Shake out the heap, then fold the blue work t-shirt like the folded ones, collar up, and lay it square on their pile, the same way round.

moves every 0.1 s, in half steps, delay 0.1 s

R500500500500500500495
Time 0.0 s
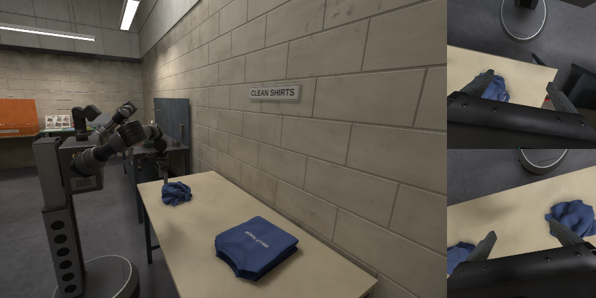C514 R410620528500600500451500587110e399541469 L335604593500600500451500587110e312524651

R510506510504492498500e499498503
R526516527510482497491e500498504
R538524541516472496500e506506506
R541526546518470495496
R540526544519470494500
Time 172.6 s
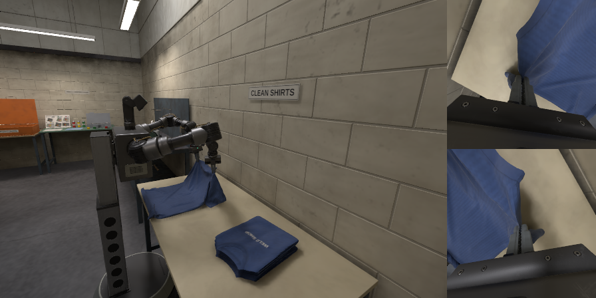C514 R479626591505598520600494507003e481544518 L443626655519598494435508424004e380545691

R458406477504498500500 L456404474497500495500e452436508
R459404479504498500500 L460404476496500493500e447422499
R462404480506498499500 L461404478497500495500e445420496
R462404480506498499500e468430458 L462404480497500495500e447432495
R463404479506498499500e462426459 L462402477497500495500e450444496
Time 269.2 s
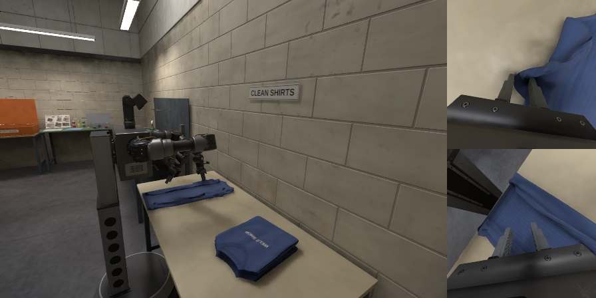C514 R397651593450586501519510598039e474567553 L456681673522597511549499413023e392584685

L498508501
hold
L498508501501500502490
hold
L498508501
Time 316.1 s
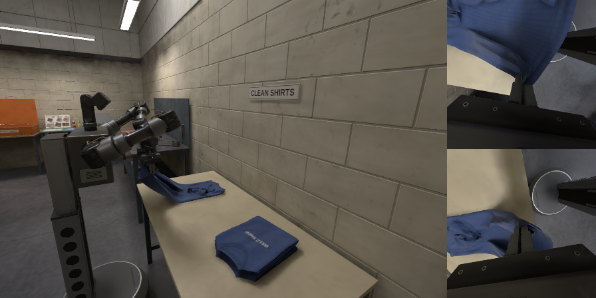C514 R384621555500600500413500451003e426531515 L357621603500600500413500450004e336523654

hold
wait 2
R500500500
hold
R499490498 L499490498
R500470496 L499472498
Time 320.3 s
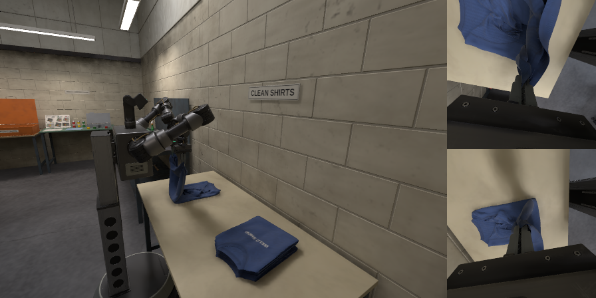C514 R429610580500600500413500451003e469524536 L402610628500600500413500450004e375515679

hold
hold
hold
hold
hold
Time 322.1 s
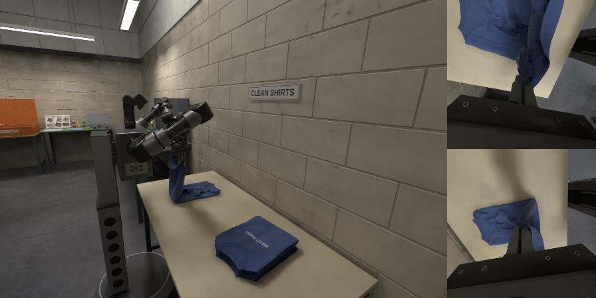C514 R430605579500600500413500451003e466517531 L402610628500600500413500450004e374515679

R540480506 L535508517
R551510518498500501500 L546520525
R556534524 L548532529
R554542527 L545538528
R548546526e506518515 L540540524500502500500
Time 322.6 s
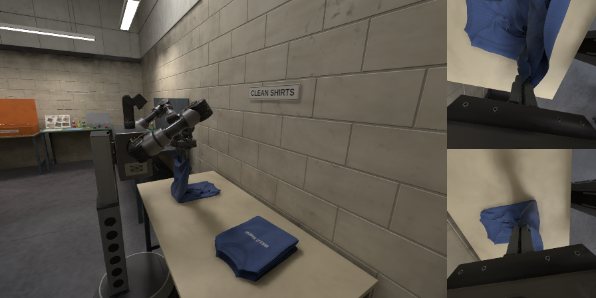C514 R440605582499600499413499451003e469520529 L412614633500600500413500450004e378521680

R547546524e501510515 L539540522
R547546524e505518518 L539542522
R548548526e515532519 L540542524
R548550526 L540544524
R548550526 L541544521
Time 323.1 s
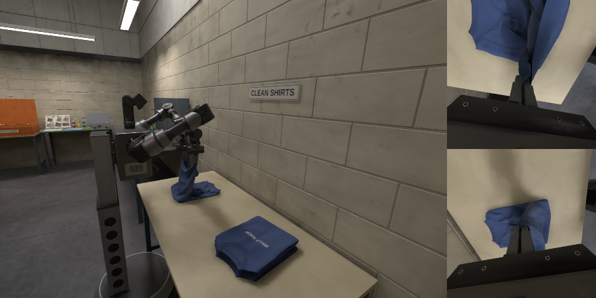C514 R452617588499600499413499451003e471526534 L421624639499600500413499451004e384530681

R545552523 L539546522
R543552524 L538544520
R542554523 L537546521
R543552524 L538546520
R542554523 L537548521
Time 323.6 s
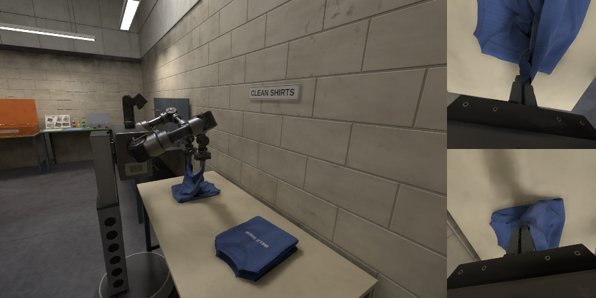C514 R463630594499600499413499451003e474537539 L431635644499600500413499451004e390539680

R542554523 L537548521e522532490
R540554524 L537548521
R540554524 L538546520
R540556524 L536548519
R540556524 L536548519
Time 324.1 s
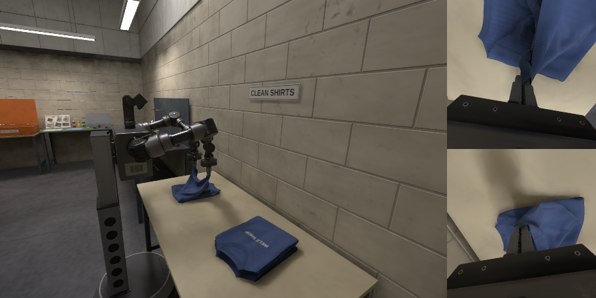C514 R473643600499600499413499451003e475547545 L440647649499600500413499451004e396548678

R540556524 L536550519
R539554522 L536548519
R536554519 L532546517
R533552518 L527546517
R529550516 L527542515
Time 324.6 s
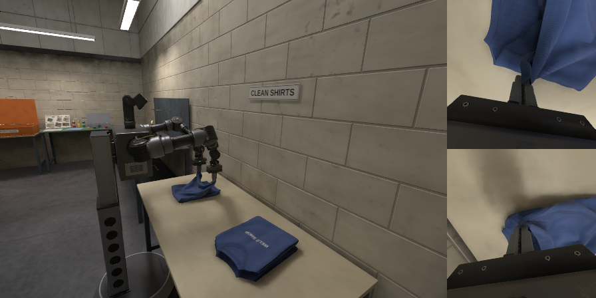C514 R483657605499600499413499451003e474559552 L448659654499600500413499451004e401557674

R529548516 L527542512
R529548516 L526542513
R527548517 L526542513e514546488
R527548515e486554524 L524542514e513550486
R524546514 L520540512
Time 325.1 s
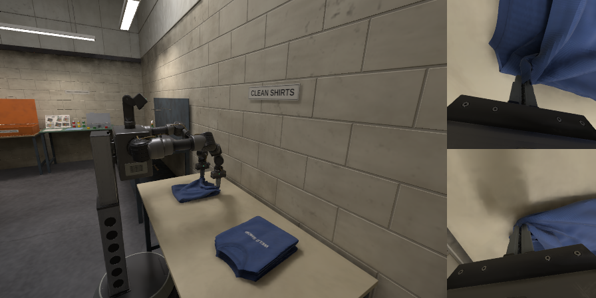C514 R490668609499600499413499451003e470570559 L455669657500600500413499451004e404568670

R514532508 L514526508
R506512503
hold
hold
hold
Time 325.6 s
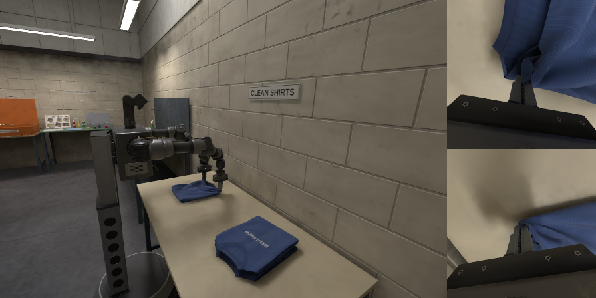C514 R492674610499600500413499451003e469575561 L457674658500600500413500451004e405571669

hold
hold
L501500502
L501500502
hold
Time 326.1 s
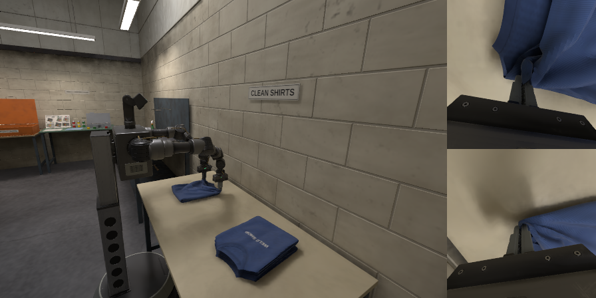C514 R492674610500600500413499451003e469575561 L457674659500600500413500451004e405571669

hold
hold
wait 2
R504504507498500501500 L506504503499500503500
R508510514497500504500 L513510507498500505500
R509514520497500506500 L517514511497500506500e516532471
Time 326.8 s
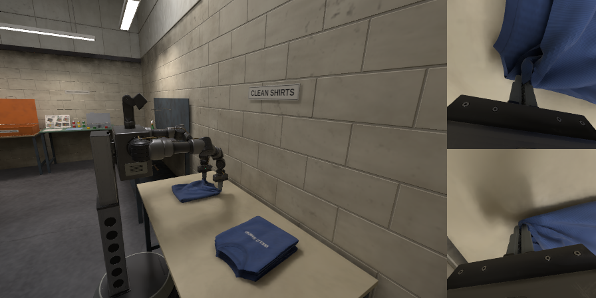C514 R493674612499600499413498451003e467576563 L458674659498600499413498451004e407573666

R509510520497500506511e454544550 L517514511497500506510e514534467
R503504514 L516508507e512526473
R499498507499500503524 L513502507498500501523
R497492499497500504500 L511500508499500503500
R494488497496500505514 L514502508498500505521
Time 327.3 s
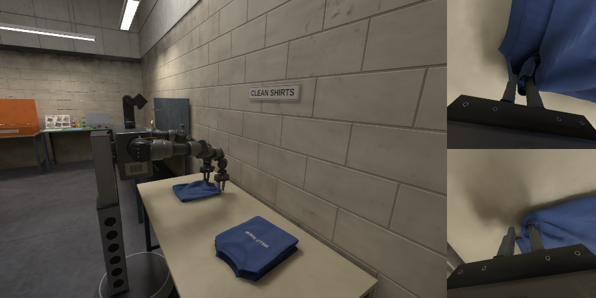C514 R494675614494600497413493451027e460582571 L462676661495600497413494451027e410578660

R489488497497500506500 L514502508498500508500
R489490497497500506500 L513500507495500507500
R492494498 L510498501
hold
hold
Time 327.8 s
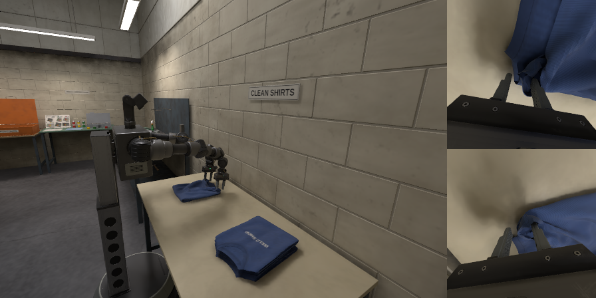C514 R492673614490599495414489451041e459582572 L465676663490599494413489451041e413584650

hold
L500500500
hold
hold
R499508498 L500504500
R497516499 L500510500
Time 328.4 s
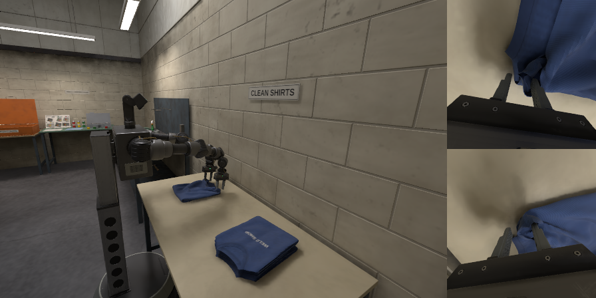C514 R492674614491599495414489451041e459582572 L465676663490599494413489451041e413584649

R497524499 L500516500
R498524501500500500503 L501516502500500500503
R497524499 L501514502
R498520501 L501514502
R497522499 L501514502
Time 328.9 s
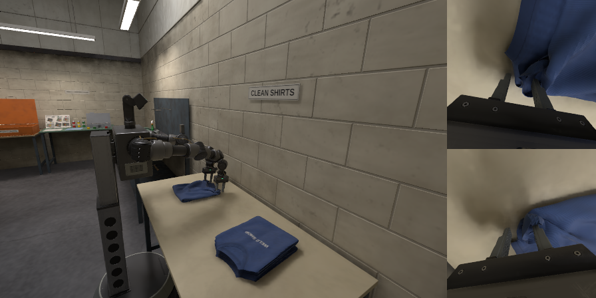C514 R492679614490599495413489451044e456587574 L465680663490599494413488451044e413588647

R498522501 L502514499
L502510499
R498508501500500500492 L500508500502500499492
R496506497 L497508499
R494506497500500500483 L495506498500500500488
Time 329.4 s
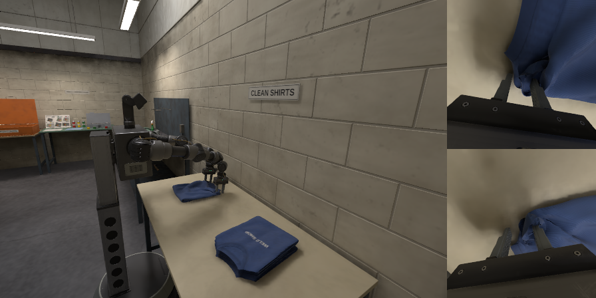C514 R491681613490599495413489451036e455589574 L465681663490599495413489451036e413589647

R495506496 L494508497
R494506497500500500490 L494508497500500500490e497498511
R494506497 L493508495
R494506497500500500491 L492508498500500500491
R493506495 L491508496
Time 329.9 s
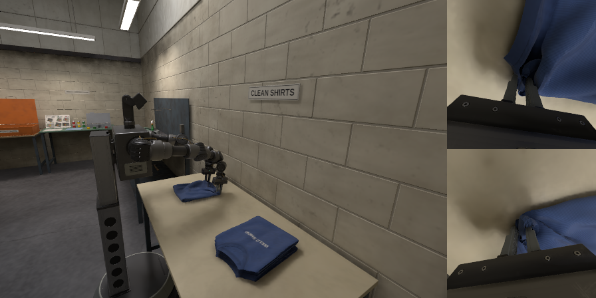C514 R489681613490599495413489451009e458587571 L463681662490599494413489451009e413587650

R493506495 L491508496
R491506496 L490508494
R490506494 L490508494
L491506496
hold
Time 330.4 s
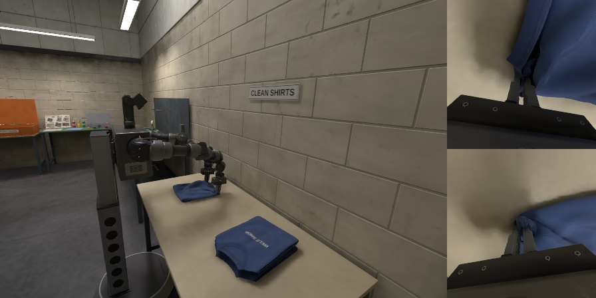C514 R488681612491599495413489451008e461585569 L461681661491599494413489451009e412585654

R497506499
hold
hold
R489488492501500497500 L488490495504500498500
R482468487502500492500 L480470488505500493500
R476452486506500490495 L474452487506500490500
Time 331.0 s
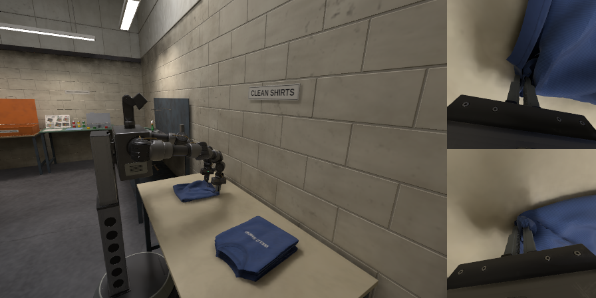C514 R486680611492600495413490451007e466581564 L460680660491600495413490451008e409581660

R472448486505500493500 L473446483504500491495
R468448483504500495500 L470448482503500494500
R468452483503500496500 L469454481503500496500
R467456482503500496500 L467456482501500497500
R467456482 L466456480501500497500
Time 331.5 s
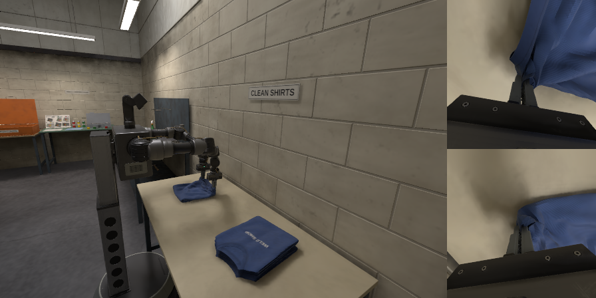C514 R479668607498600499413498451003e474571552 L453668656498600499413498451004e402570674

R466456480502500499500 L464456481
R467458482502500499500 L466458480501500497500
R478474485 L477474487
Re501482497
hold
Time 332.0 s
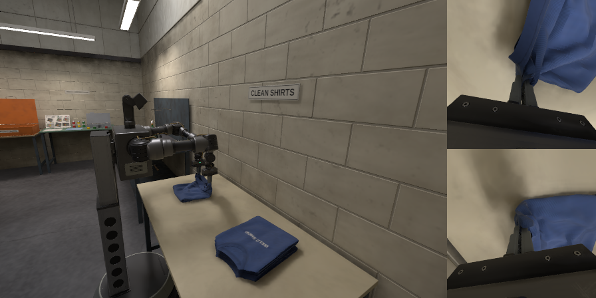C514 R472659603500600500413500451003e477566547 L446659652500600500413500451004e398564679

hold
R500500500
hold
hold
hold
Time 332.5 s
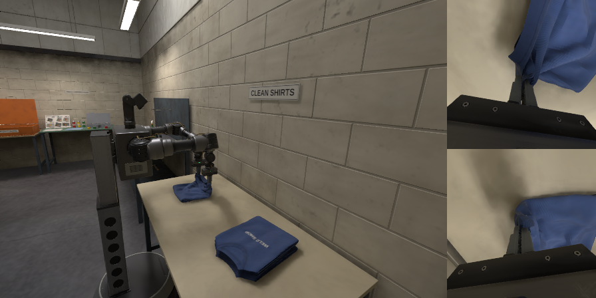C514 R472659603499600500413499451003e477565548 L446659652500600500413500451004e398564679

R485482490501500497500 L484480491502500499500
R469462481e506462481 L468460479
R458446473503500496500e504444477 L458446473503500496500e480456518
R454444470503498496500 L455444472503500496500e480448513
R460444472503498496500 L458446473503500496500e481446511
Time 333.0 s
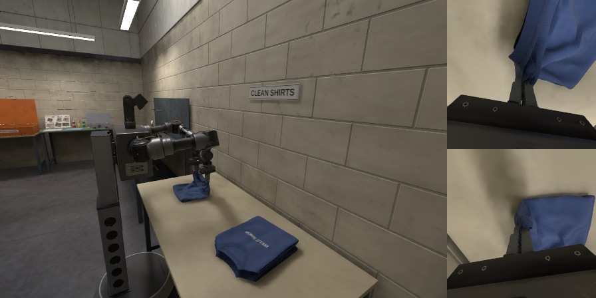C514 R467652599502600501413502451003e477557544 L440652649502600501413502451004e394557682

R463446475501500497500e496446484 L461446476501498497500e483452507
R467446477501500497500e490434490 L466446475501498497500e484442500
R467444477502500495500e489436488 L464442476503500496500e484432493
R464440476e492446482 L461442476503500496500
R466438475503498496500e490452482 L465440474503500496500
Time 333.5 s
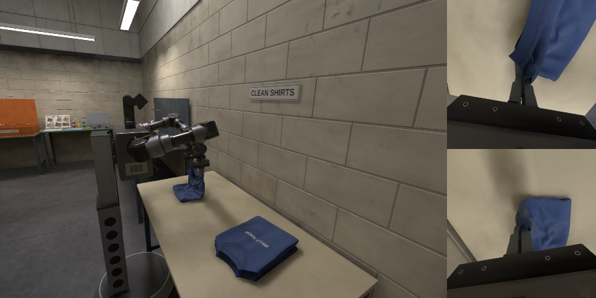C514 R458638594506600503413507450003e476543540 L431638643506600503413507450004e390542682

R470438478503498496500 L469440476503498496500
R472442479503500496500 L470440478503500496500
R473440480503500496500e481442483 L471438480503500496500
R474438482502500495500e470426482 L472436479503500496500e479436482
R481432486502498495500e467424482 L479434482504498495500e472424474
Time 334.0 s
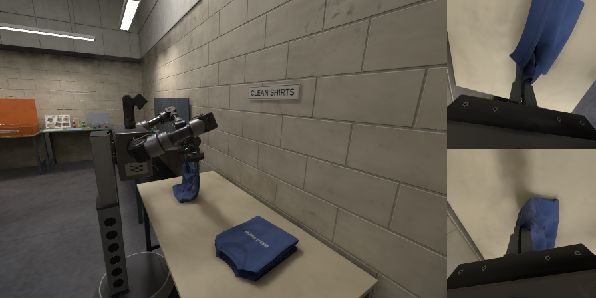C514 R451623588509599506414511450003e472529535 L424623637509599505414511450004e385530680

R489430488503498494500e472436474 L485432485503498494500e470428475
R496428493503500494500e477444471 L492430490503498494500e467438482
R503428496505500493500e476448472 L499428494503500494500
R504428500505500493500e475452471 L501428497505500493500
R504432498505498493500e475456471 L501430497505500493500
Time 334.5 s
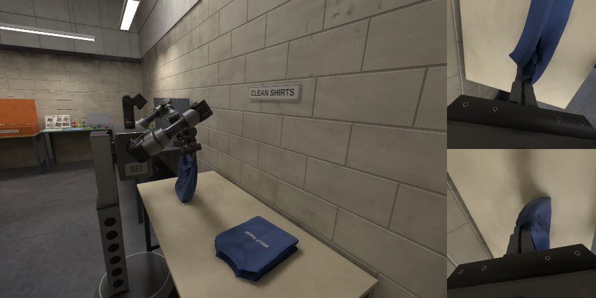C514 R449606586515599509415517450003e465515528 L421606634515599509415517450004e377514675

R501454497 L501454497
R501480497501500497500
R503498501 L501498502502500499500
hold
hold
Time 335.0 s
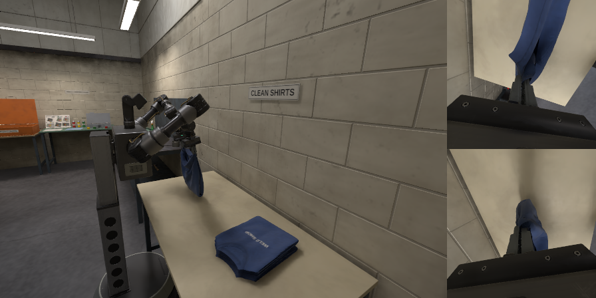C514 R450599586517598511416520450003e463511526 L421599634517598511416520450004e375511674

hold
hold
R496498497 L498498496
L499498498
hold
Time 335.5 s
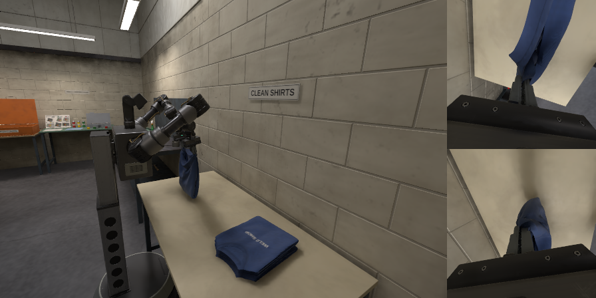C514 R449599586517598510416520450003e463511526 L421599634517598511416520450004e375511673

hold
hold
hold
R500494500e500494500 L499494498e499496503
R500480500e500480500 L499480498e499482503
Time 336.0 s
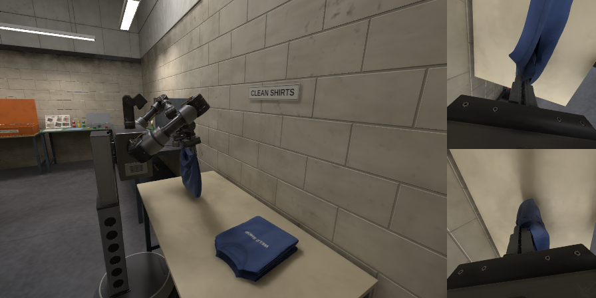C514 R449599586517598510416520450003e463511526 L421599634517598511416520450004e375510674

R500462500e500464500 L500462500e498464501
R499448498e498452496 L500448500e496450500
R499442498e495446496 L497442499e493448499
R499448498e497452499 L497448499e496452500
R500452500e498454501 L500452500e498454501
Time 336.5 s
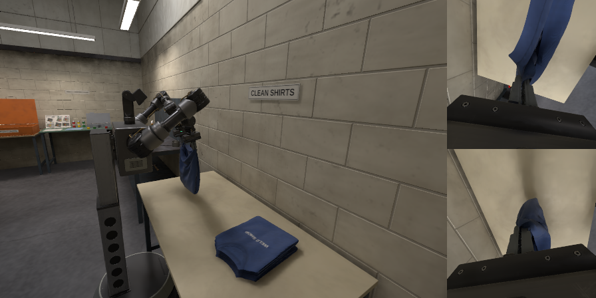C514 R449588586517598510416520450003e462500525 L421588634517598511416520450004e374500674

R500458500e501456502 L500458500e501456502
R501458502e502456504 L500460500e503456501
R500468500e504462507 L500470500e505462502
L500484500
hold
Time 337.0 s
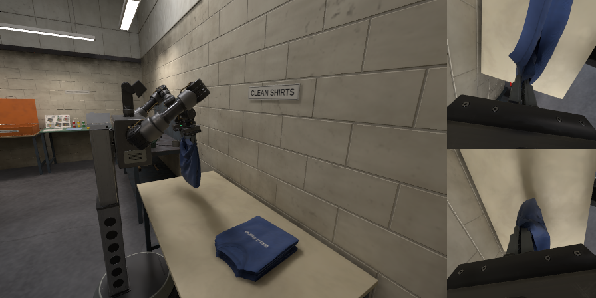C514 R449579586517598510416520450003e463491526 L421579634517598511416520450004e375491674

hold
hold
hold
hold
L499498498
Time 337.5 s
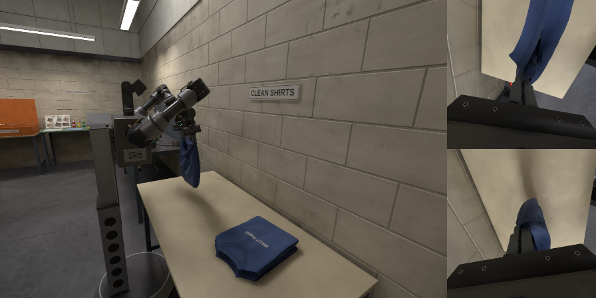C514 R449579586517598510416520450003e463491526 L421579634517598511416520450004e375491674

hold
hold
hold
hold
hold
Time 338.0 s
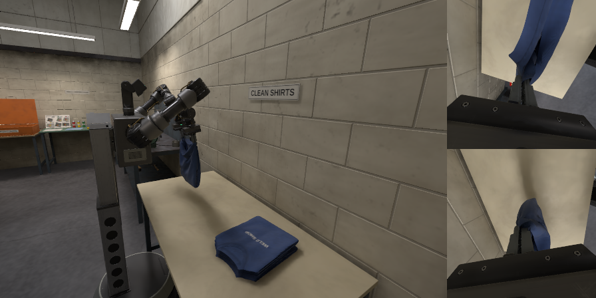C514 R449579586517598510416520450003e463491526 L421579634517598511416520450004e375491674

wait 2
B500500499
B499500495
B498500488
B497500481
B496500475
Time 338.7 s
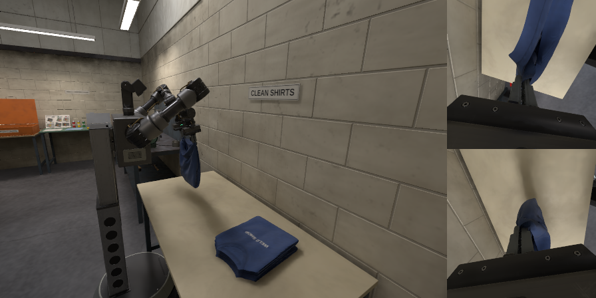C514 R450579584518598510415520452003e461491522 L422579632518598510415520452004e378491672

B494500468
B493500462
R498498496 B493500456
L499498498 B492500451
B490500445
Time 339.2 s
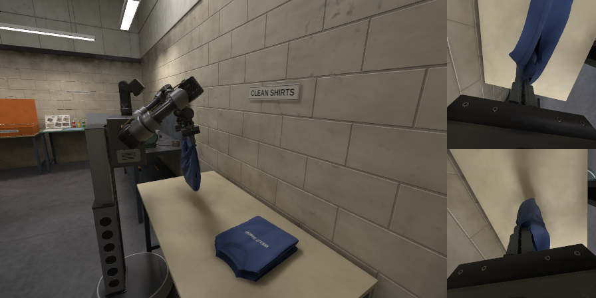C514 R449579567519598508409520463003e453491504 L429579619519598508409520463004e391491664

L501498497 B489501440
B489501435
B488501430
R499500498 L499500498 B488501427
R499500498 B487501424
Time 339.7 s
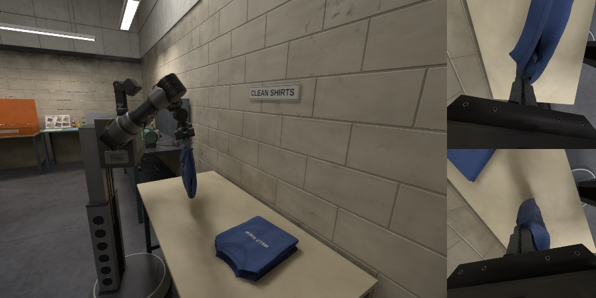C514 R444579540520598503403520485003e432491476 L436579595520598504403520485004e410491647

B486501421
B486501418
B486501415
B485501412
B484501412
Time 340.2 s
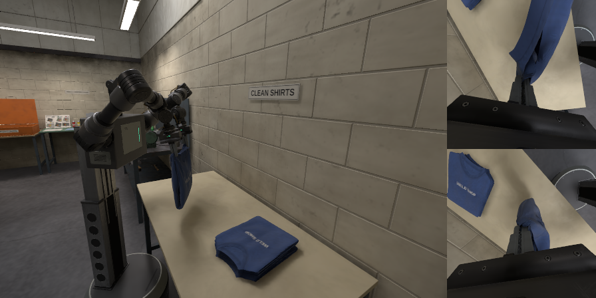C514 R429579508520598497403520514003e398491450 L437579563520598497403520514004e428491620

B484501411
B485501411
L498498501 B485501410
B485501412
B485501414
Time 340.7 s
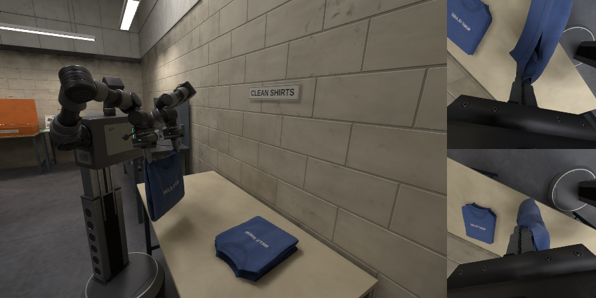C514 R402579480518598491413520544003e354491435 L428579529519598491413521544004e437491586

B485501415
B486501417
B486501420
B487501424
B487501427
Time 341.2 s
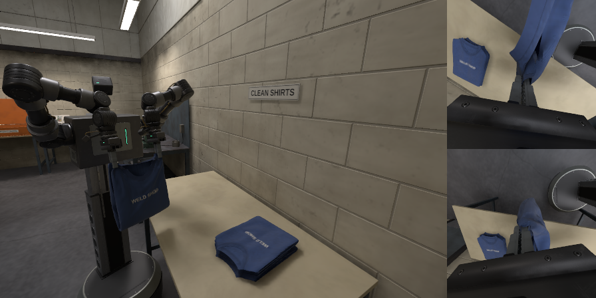C514 R370579462515598486430520568003e312491434 L409579502515598486430521568004e435491554

B488501431
B489501436
B490501442
L502500504 B491501447
B492501452
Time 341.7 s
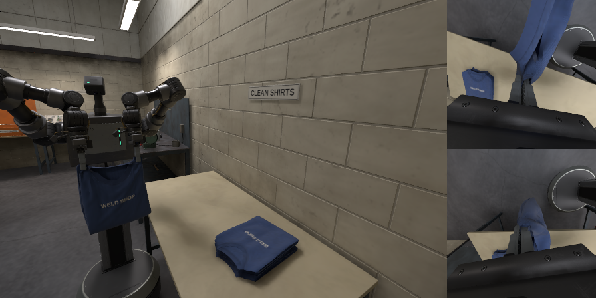C514 R342579456511598483448520583003e280491442 L390579485511598483448521583004e428491531

B493501458
R503500501 B494501464
B495501471
B496501477
R503498501 B497501483
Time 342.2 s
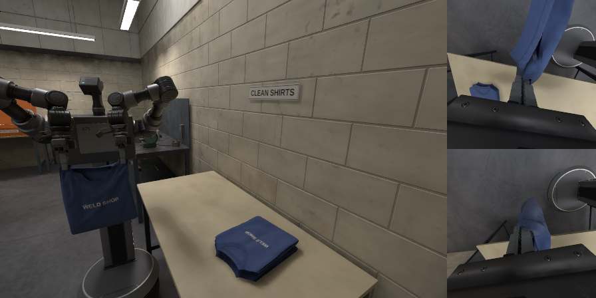C514 R326579456509598481460520589003e264491449 L377579478509598481460521589004e422491519

L503500501 B498501490
hold
hold
hold
hold
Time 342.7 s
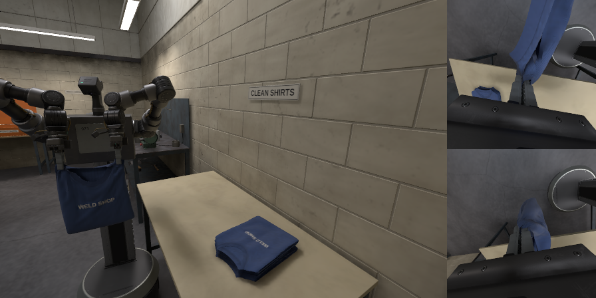C514 R323579456508598481462520590003e262491450 L375579477508598481462521590004e421491518

hold
B500500500
hold
hold
hold
B501500500
